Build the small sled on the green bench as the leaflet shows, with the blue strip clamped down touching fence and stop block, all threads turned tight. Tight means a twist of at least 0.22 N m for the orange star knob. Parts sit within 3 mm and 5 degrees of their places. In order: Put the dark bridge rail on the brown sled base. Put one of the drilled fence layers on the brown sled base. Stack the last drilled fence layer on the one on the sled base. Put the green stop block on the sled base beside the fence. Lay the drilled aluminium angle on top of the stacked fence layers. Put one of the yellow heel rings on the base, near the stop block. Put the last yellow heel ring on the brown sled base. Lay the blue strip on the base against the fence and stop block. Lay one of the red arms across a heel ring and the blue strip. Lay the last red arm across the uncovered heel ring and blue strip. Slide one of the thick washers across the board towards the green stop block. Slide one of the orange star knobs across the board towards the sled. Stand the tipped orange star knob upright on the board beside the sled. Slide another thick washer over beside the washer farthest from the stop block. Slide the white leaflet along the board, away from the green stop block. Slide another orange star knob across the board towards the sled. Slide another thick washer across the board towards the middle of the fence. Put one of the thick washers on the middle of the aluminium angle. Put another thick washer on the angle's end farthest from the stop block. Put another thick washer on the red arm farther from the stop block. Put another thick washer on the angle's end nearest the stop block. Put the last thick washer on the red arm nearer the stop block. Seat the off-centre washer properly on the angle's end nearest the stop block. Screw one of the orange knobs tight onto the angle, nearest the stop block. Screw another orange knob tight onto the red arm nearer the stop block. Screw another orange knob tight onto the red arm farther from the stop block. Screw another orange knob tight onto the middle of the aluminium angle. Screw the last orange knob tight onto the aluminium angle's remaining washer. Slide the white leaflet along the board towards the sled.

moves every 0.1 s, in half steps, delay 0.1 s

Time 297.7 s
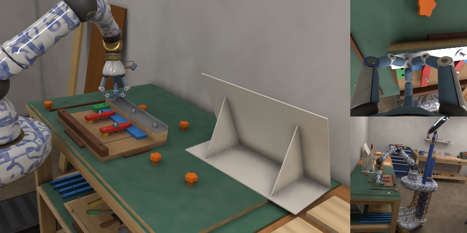C523 R449630584508599488508488401018t500483632i515507632m486508632e434535516

R503502497
hold
R504502499
R504502501
R503502501
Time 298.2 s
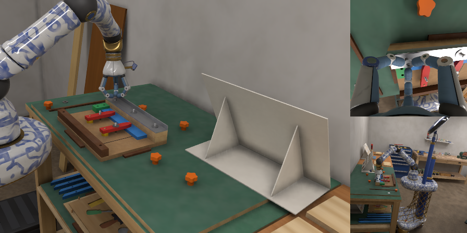C523 R449630584508599488509488401018t500482632i514508632m485508632e434535516

hold
R500502500
R499502498
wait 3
R499506498498500501500
R499508498i495497498
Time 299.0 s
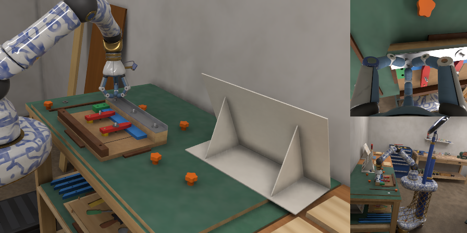C523 R449630584508599488508488401018t500483632i514508632m485508632e434535516

R500500500500500500500
hold
hold
hold
hold
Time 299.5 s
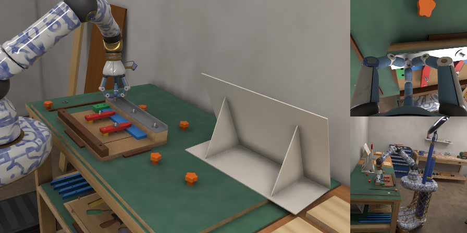C523 R449630584508599488508488401018t500483631i514508633m485508632e434535516

hold
R500500500498500501500
R502502499
R503504503
Ri495496496m505496497
R499502503
R496502501
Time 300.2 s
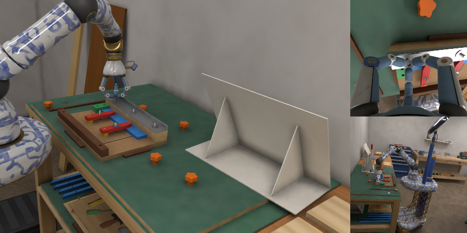C523 R449630584507599488509487401018t500484631i514508633m485509632e434536517

R496502499
R497502497
R498502494
R498502494
R500502494
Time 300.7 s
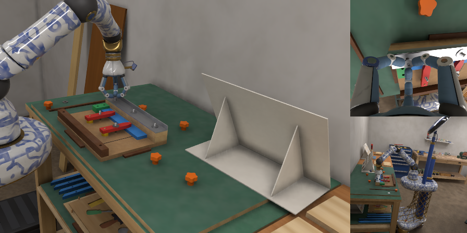C523 R449630584507599488509487401018t500483631i515507633m486508632e434535517

R502502493
R504502494
R505502496
R506502498
R506502500
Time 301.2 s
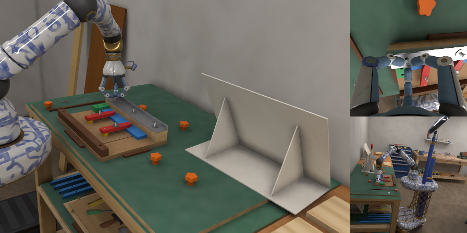C523 R449630583507599488509487401018t500482632i515507632m485507632e434535516

R505502502
R503502503
R501502504
R500502500
R497502497
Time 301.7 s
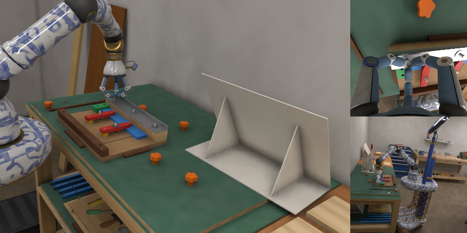C523 R449630584507599488509487401018t500483632i514507632m485508632e434536517

hold
hold
hold
R499504498
R499506498
R500508500497498499500
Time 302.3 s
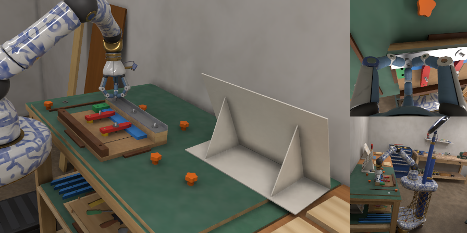C523 R449630584507599488508487401018t500482632i514507632m485508632e434535517

R500500500500500500500
hold
R502500499498500501500
hold
hold
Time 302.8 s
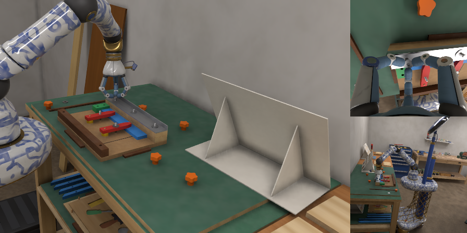C523 R449630584507599488509487401018t500483632i514507632m485508632e434535517

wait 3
R499502498
R499504498
hold
hold
Rt500504499m505496496
R499500498
hold
R498500501
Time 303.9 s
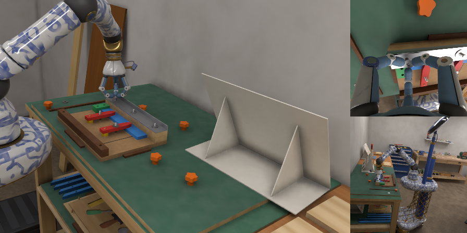C523 R449629584507599488509487401018t500482632i515507632m485507632e434535517

R501498502
R503500501
R503502501
R500504500
hold
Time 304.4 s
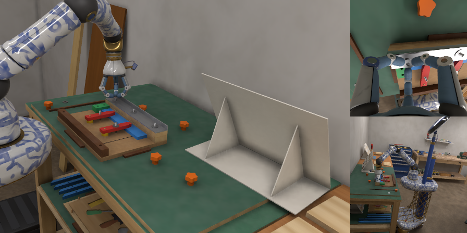C523 R449629584507599488509487401018t500482633i515507632m485507632e434536517

hold
R502502499
R501500497497500499500
R501500496
hold
R499498496
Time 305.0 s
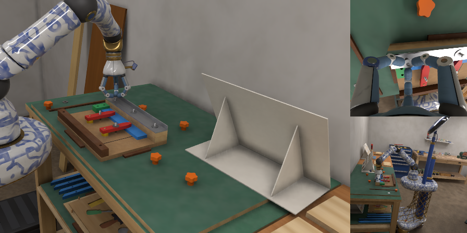C523 R449629584508599487509487401018t500482633i514507632m485507632e434535517

hold
R499502498t500505496i495498497m505497497
R500504500
R500504500
R500504500
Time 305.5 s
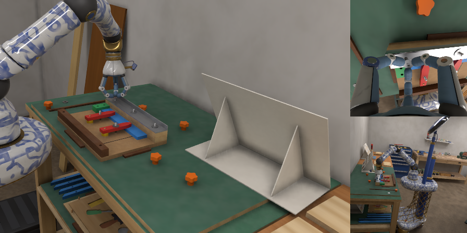C523 R449629583508599487509486401018t500483632i514507632m485507632e434535517

hold
R499500503
R496500501
R496500501
R497498503
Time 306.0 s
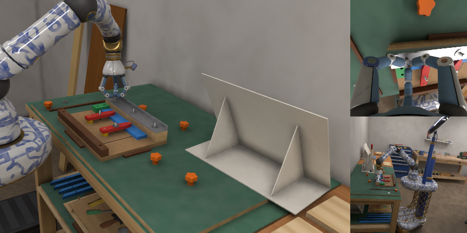C523 R449629583508599487509486401018t500483632i514508632m485508632e433535517

R499498504
R501500502
R502504499
hold
R500504500
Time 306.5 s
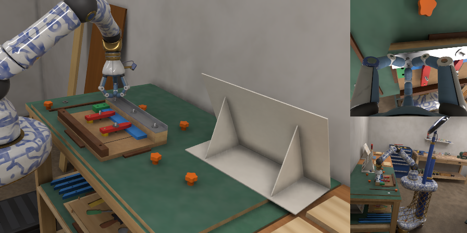C523 R448630584508599487509486401018t500483632i514508632m485508632e433535517

R501506497
R501504497
R501502497
R503500501
hold
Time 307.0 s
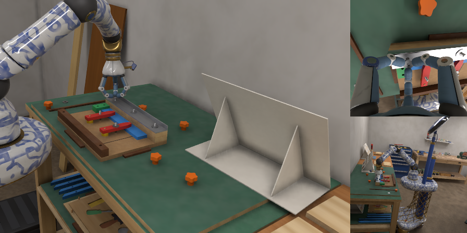C523 R448630584508599487509487401018t500483631i514508632m485508632e433535517

R502502499
R499504498
R500506500
R502506499t500504499i495496497m506496496
R502504499
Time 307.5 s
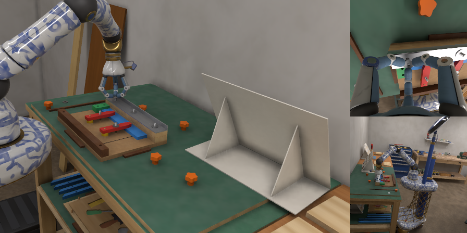C523 R449630584508599487509487401018t500483631i514508632m485508632e434535517

R503502501
hold
R502504499
R501504497
hold
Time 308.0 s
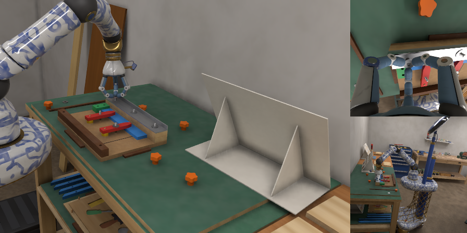C523 R449630584508599488509487401018t500483632i515508633m485508632e434536517

R502504499
R506502498
R508500497
R506500500
R504498499
hold
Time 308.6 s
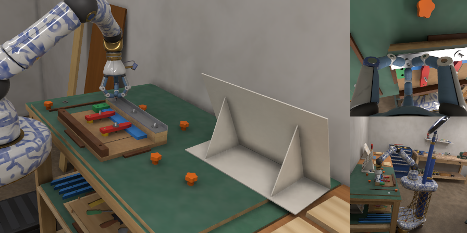C523 R449629584508599487509487401018t500483632i514508633m485508632e434536517

R501502497
R497504499
R499504498
R499506498
hold
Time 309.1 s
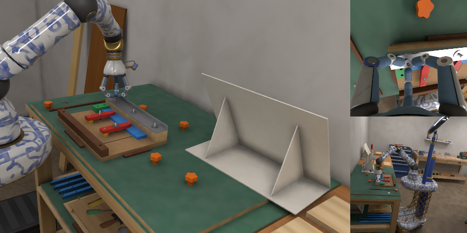C523 R450629584508599487509486401018t500483632i515507633m485508632e434535517

R497504497
R496502495
R497500497
R497498497
hold
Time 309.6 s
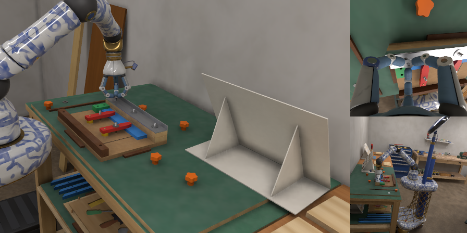C523 R449629583508599487509486401018t500483633i515507633m485507632e434535517

R497502499
hold
R500504500
R502504499
R502504499
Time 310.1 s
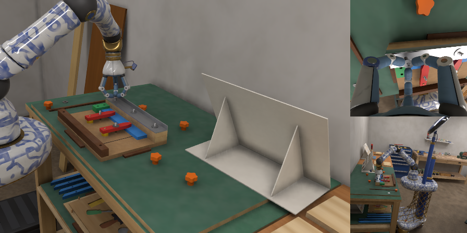C523 R449629583508599487509486401018t500483632i515507633m485508632e433535517

R501502502
R498500501
hold
Rt500504497m505497497
R498498501
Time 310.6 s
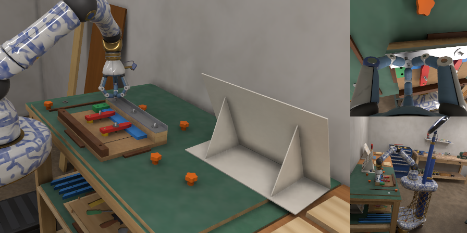C523 R449629583508599487509486401018t500483632i515507633m485508632e433535517

R496500501
R498502501
R500504500
R502504499
hold
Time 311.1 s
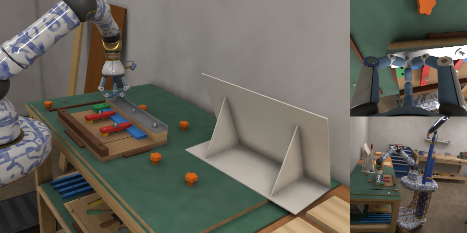C523 R448629583508599487509486401018t500483632i514507633m485508632e433535517

R501504497
R502502499
hold
R500502500
hold
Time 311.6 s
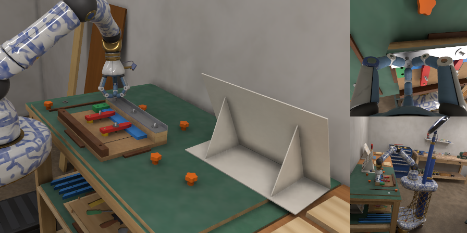C523 R448630583508599487509486401018t500483632i514507632m485508632e433535517

hold
R502504499
hold
R501504502
R501502502
R500502500
hold
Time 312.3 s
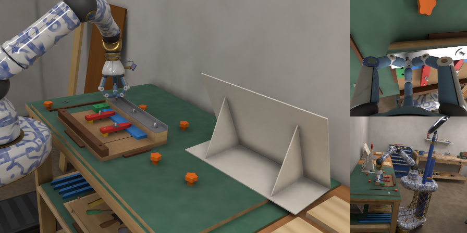C523 R448630583508599487509486401018t500483631i514508632m485508632e433535517

R500504500
hold
R500506500
hold
R501506497498500501500
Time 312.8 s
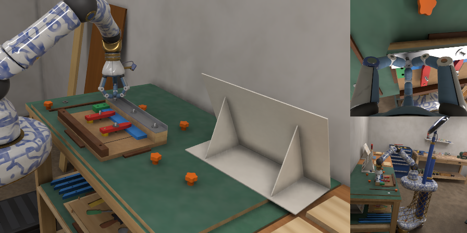C523 R448630583508599487509486401017t500484630i514508632m485508632e433535517

R501506497498502501500
R500504500497502499500t500502500i495496496m506497496
hold
R500504500498500501500
hold
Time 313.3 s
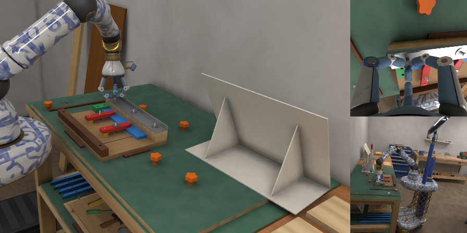C523 R448630583508599486508485401017t500484630i514507632m485508632e433536518

R500500500
hold
R499500503
R501498502
R503500501
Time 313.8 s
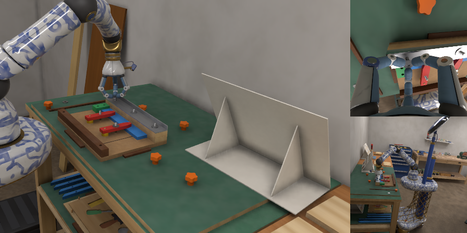C523 R448630583508599485508484402017t500484631i515507632m485508632e433536518

R502502499
R500504500
R502504499
hold
R502502499t500502500i494497496m507497495
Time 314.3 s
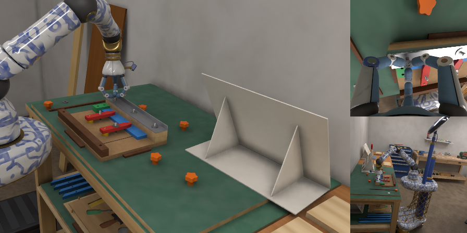C523 R448630584508599485508485402017t500484631i515507632m485508632e433536518

R503500497
hold
R501498497
R497498499
R497502499
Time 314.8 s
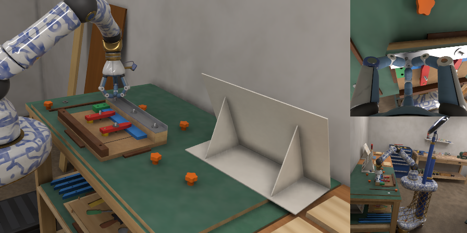C523 R449630583508599485508485402017t500483632i515507632m485508632e433536518

R497504499
R499504498
hold
R498504501
R496502501
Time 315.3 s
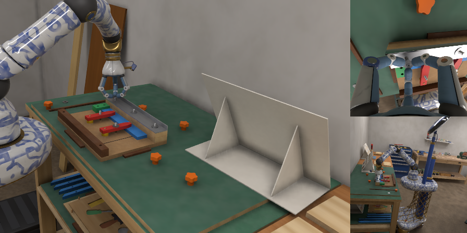C523 R448630583508599485508484402017t500483632i515507632m485508632e433535518

hold
R496500501
R495498504
R498500505
R501502502
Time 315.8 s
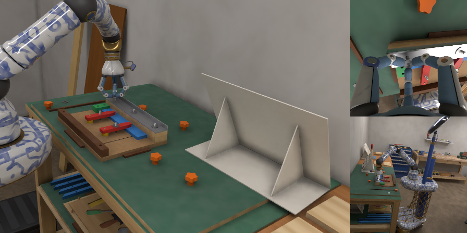C523 R448630583508599485508484402018t500483632i515507632m485508632e433535518

R502504499i494498497
R501504497
R503504497
hold
R504502499
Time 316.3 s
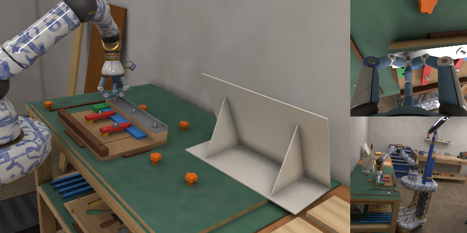C523 R448630584508599485508484402017t500483632i514507632m485508632e433536518

R506500500
hold
R504498501
hold
R503502501
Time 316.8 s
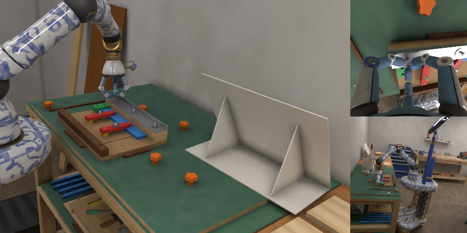C523 R449629584508599485508484402017t500483632i514507632m485508632e433536518

hold
R500504500
hold
R500502500
R503500501
R502500499
R501498497
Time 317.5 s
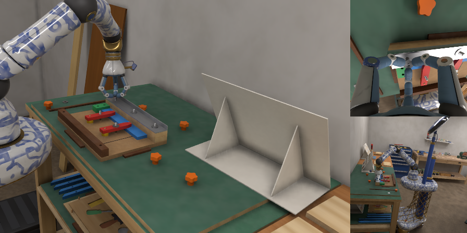C523 R449630584508599485508485402017t500484632i514508632m485508632e433536518

R503496497
R501500497
R500504500
R500504500
R500504500
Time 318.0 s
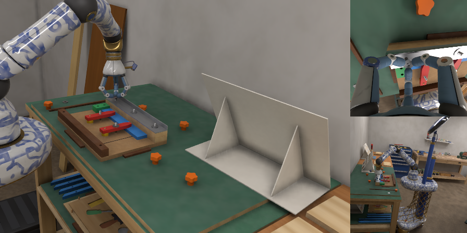C523 R449629583508599485508484402017t500483632i514508632m485508632e433536518

hold
hold
R499502498
R497500497i493498496m507496495
hold
R499498498
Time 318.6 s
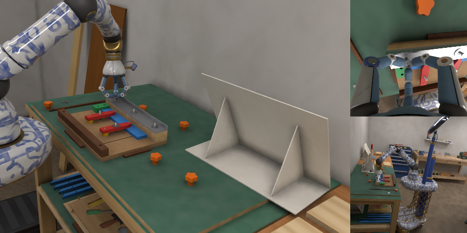C523 R449630583508599485508485401017t500483632i514508632m485508632e433535518

R499498498
R499500498
R499502498
R499504498
R500506500
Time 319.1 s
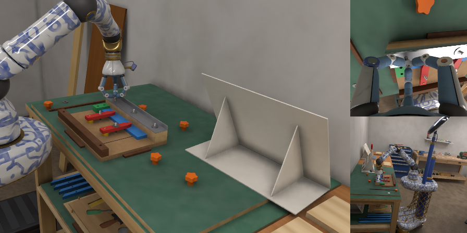C523 R448630583508599485508484402017t500483632i514508632m485508632e433535517

R502504499
R501504497
hold
hold
hold
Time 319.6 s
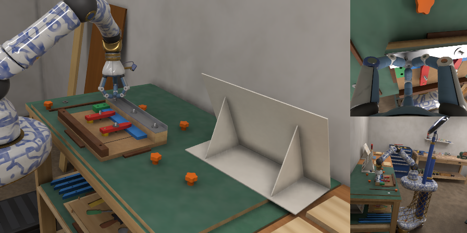C523 R449630583508599485508485402017t500483631i514508632m485508632e433535517

hold
R501506497
R501510497503500501500
R501512497
R499508498503500501500
R500500500498500501500
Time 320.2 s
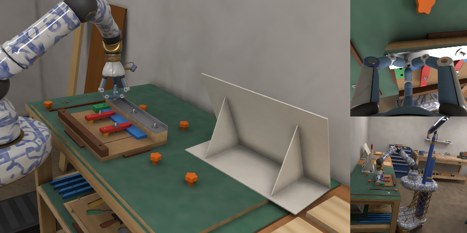C523 R449631582508599487508486401017t500484631i514508631m485508632e434535517

R501498502497500499500
Rt500504499i498497499m503499500
Ri498498500
Rm502499501
Rt500504498i497497499m502498500
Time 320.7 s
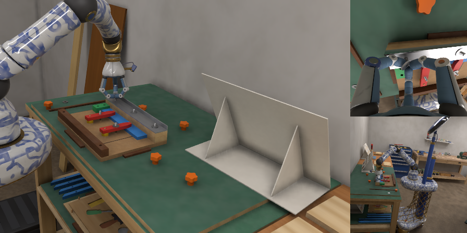C523 R449631583508599486508485401007t500486632i508506630m491505629e434535517

R501500497t500502499i498498499m501499500
Rt500500499i500500499m500500499
Rt500499500i501501500m499501500
Rt500498500i502501500m498501500
R500500500t500498500i503502500m497502500
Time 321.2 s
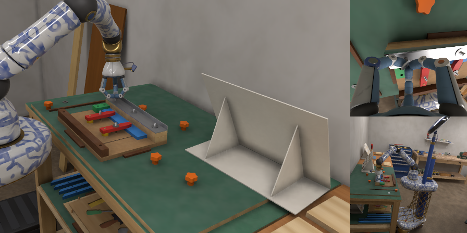C523 R449630582508599486508485401008t500485632i508506630m492505629e434535517

Rt500497500i503502500m496502500
Rt500491501i508504501m492504501
Rt500489502i509504502m491505502
Rt500489502i508503502m492504503
Rt500491502i505502502
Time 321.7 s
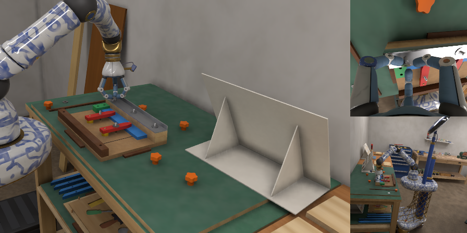C523 R448630582508599486508485401022t500479632i515510631m484509630e433535517

hold
R503502503498502501500t500493502i502501501m499501501
hold
hold
hold
Rt500494503
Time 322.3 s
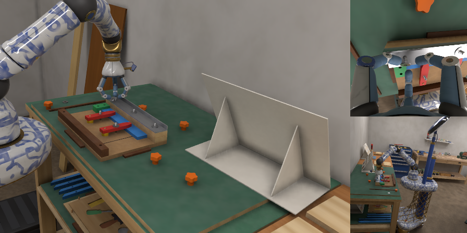C523 R448630582508599486508485401032t500475631i520512632m480512632e433535517

R501494504t500492503i502501500m498501500
R499470504t500491503
R484456510500498500500m498501500
R446466522503490503500t500503499
R412486532504484505500t500506498
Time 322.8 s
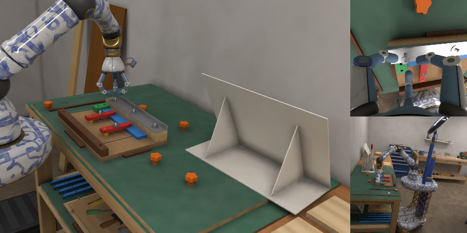C523 R447625583508599486509486401040t500467634i522513633m478513632e432533516

R401498538505482507500
R397500538507482506500t500503499
R399500537507482506500t500502500
R397500540507482508500
R397502540507482508500
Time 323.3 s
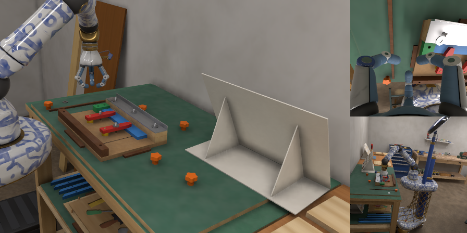C523 R421623592505600492525491404037t500473632i522513633m478513633e426530522

R399502537508482505500
R402504536508482505500
R419512530507484506500
R452528520
R481532507503498501500
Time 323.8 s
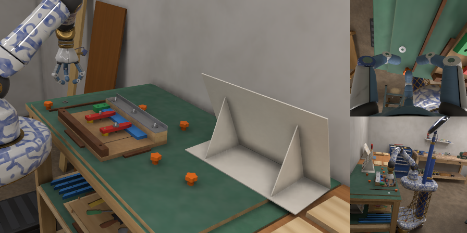C523 R395624602501600499541498409036t500474633i522513633m478513633e420532530

R496518501
hold
R502500499
hold
hold
